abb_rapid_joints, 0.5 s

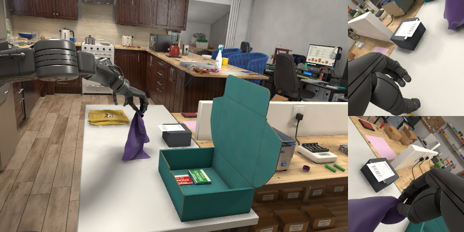R joints 107 27 -112 100 51 -51 72, 610 -32 980, 25 0 -97, 91 34 23, 0, tips 14 37 102, 18 50 105, 4 49 105, -10 45 102, -23 47 92. L joints 84 63 -88 101 77 -51 16, 568 267 922, 0 0 -100, -91 42 0, 30, tips 13 -18 105, 18 -61 105, 3 -61 105, -11 -62 102, -23 -63 92. Torso joints 673. Base. Camera 432 -1029 1302, 30 90 -31, 96 -28 9
T_ROB_R: MoveAbsJ [106.7,27.3,-111.8,99.8,50.6,-51.4,72.0], vmax, fine, tool0;
T_ROB_R: g_MoveTo 0.0;
T_ROB_R: Set_thumb [14.2,37.2,101.9];
T_ROB_R: Set_index [18.3,50.1,105.1];
T_ROB_R: Set_middle [4.0,49.3,104.6];
T_ROB_R: Set_ring [-10.4,45.5,101.9];
T_ROB_R: Set_little [-23.2,46.7,91.8];
T_ROB_L: MoveAbsJ [84.2,63.4,-88.5,100.6,77.1,-50.8,15.8], vmax, fine, tool0;
T_ROB_L: g_MoveTo 29.8;
T_ROB_L: Set_thumb [12.8,-18.4,104.7];
T_ROB_L: Set_index [17.5,-60.7,105.0];
T_ROB_L: Set_middle [3.3,-61.1,105.1];
T_ROB_L: Set_ring [-10.8,-61.5,102.5];
T_ROB_L: Set_little [-23.4,-63.3,91.9];
Set_torso [673.3];
Set_base [0.0,0.0,0.0];

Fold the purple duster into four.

T_ROB_R: MoveAbsJ [99.5,22.9,-112.7,106.7,40.8,-58.4,84.9], vmax, fine, tool0;
T_ROB_R: Set_thumb [15.3,49.6,95.9];
T_ROB_R: Set_index [17.3,39.6,100.9];
T_ROB_R: Set_middle [4.1,45.7,103.1];
T_ROB_R: Set_ring [-10.4,45.2,101.7];
T_ROB_R: Set_little [-23.1,46.6,91.8];
T_ROB_L: MoveAbsJ [84.1,64.4,-88.2,99.6,78.6,-50.6,13.4], vmax, fine, tool0;
T_ROB_L: g_MoveTo 30.1;
T_ROB_L: Set_thumb [13.0,-18.1,104.8];
T_ROB_L: Set_index [17.5,-61.2,105.1];
T_ROB_L: Set_middle [3.3,-61.7,104.8];
T_ROB_L: Set_ring [-10.9,-62.0,102.4];
T_ROB_L: Set_little [-23.4,-63.1,91.9];
Set_base [0.1,-0.2,0.0];
